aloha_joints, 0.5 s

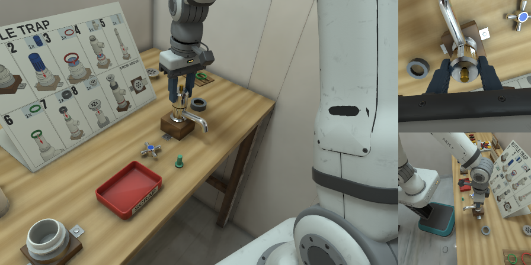R joints 6 26 109 0 46 168, 557 -53 942, 0 0 -100, -11 99 0, 40. Torso joints 482. Camera 51 268 1332, 59 -47 -65, -53 -84 12
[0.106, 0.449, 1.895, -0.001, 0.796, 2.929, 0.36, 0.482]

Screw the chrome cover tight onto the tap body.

[0.106, 0.448, 1.895, -0.001, 0.796, 2.932, 0.50, 0.482]
